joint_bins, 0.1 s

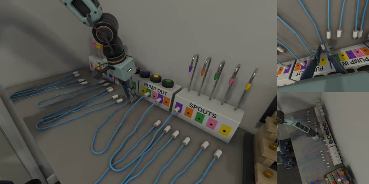R joints -15 30 -29 112 44 25 -46, 576 -70 909, 37 0 -93, 0 100 0, 19. Torso joints 335. Base. Camera 220 -419 1227, 65 56 -52, 68 -74 6

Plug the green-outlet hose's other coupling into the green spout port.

130 130 130 127 130 127 126 36 128 128 128 128
